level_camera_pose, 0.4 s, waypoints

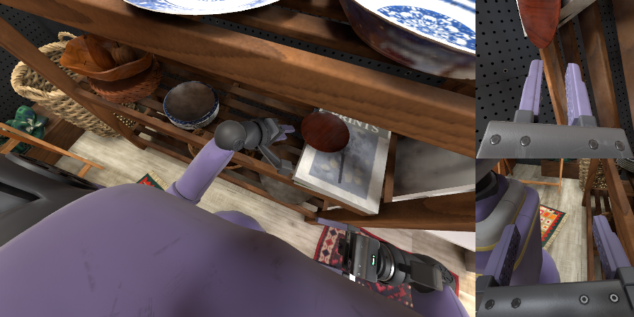R 159 349 -37, -96 7 28, 26 -16 95, 68. L 126 366 219, 80 50 34, -45 87 -21, 21. Camera 966, 0 93 37, 100 0 0
R540587241404507528526484595068 L532591305580550534455587479021

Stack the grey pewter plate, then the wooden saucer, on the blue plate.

L538591303583548527454587485021
